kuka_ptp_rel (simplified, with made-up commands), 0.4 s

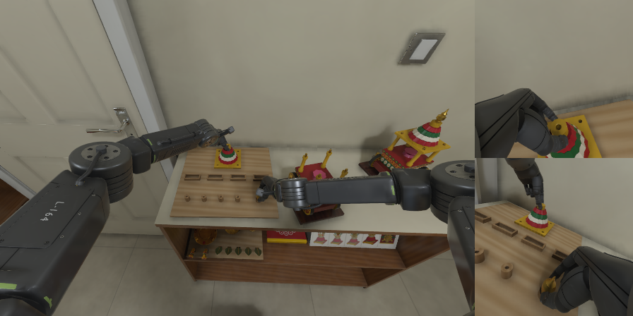R joints 80 40 -113 109 -155 47 -69, 515 -78 43, 1 34 -94, 100 -5 -1, 9, tips 13 23 105, 13 52 106, 5 37 62, -9 34 55, -18 33 49. L joints 79 13 -103 50 64 -33 79, 724 44 85, 10 -42 -90, -97 -24 0, 12, tips 13 -21 105, 13 -55 106, 5 -36 62, -8 -34 55, -18 -33 50. Torso joints 756. Base. Head 0 45. Camera 136 -1 609, 70 0 -71, 0 -100 0

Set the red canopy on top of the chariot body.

R: PTP_REL {A1 2.29, A2 0.79, A3 0.26, A4 2.05, A5 2.49, A6 1.11, A7 -1.07}
R: GRIP(0.0)
R: SET_thumb({thumb_x 0.2, thumb_y 6.2, thumb_z -1.3})
R: SET_index({index_x 0.7, index_y -4.6, index_z -1.6})
R: SET_middle({middle_x 0.1, middle_y 0.3, middle_z -2.8})
R: SET_ring({ring_x 0.0, ring_y 0.0, ring_z -2.5})
R: SET_little({little_x 1.2, little_y 0.5, little_z -2.7})
L: PTP_REL {A1 1.72, A2 1.20, A3 0.19, A4 2.54, A5 0.17, A6 -1.60, A7 0.59}
L: GRIP(0.0)
L: SET_thumb({thumb_x 0.4, thumb_y -4.7, thumb_z -1.6})
L: SET_index({index_x 0.4, index_y 2.9, index_z -1.2})
L: SET_middle({middle_x 0.1, middle_y -0.1, middle_z -2.8})
L: SET_ring({ring_x 0.0, ring_y 0.0, ring_z -2.6})
L: SET_little({little_x 1.0, little_y 0.0, little_z -2.0})
